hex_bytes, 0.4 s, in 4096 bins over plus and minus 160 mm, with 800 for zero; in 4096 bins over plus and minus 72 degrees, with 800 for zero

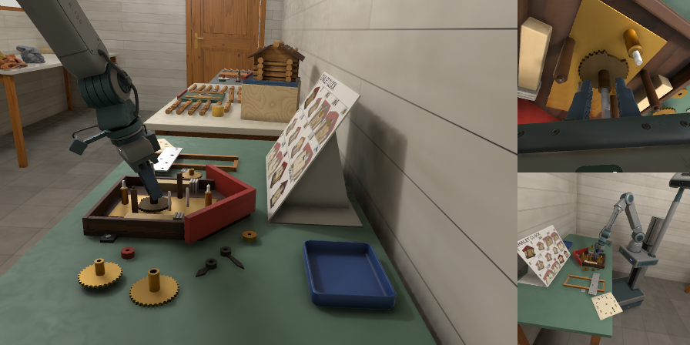R -200 315 728, 28 94 19, -54 -1 84, 30. Base. Camera 1186, 2 35 94, 100 -5 0

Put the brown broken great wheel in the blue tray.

7FF7FA805800800800FFF800800800
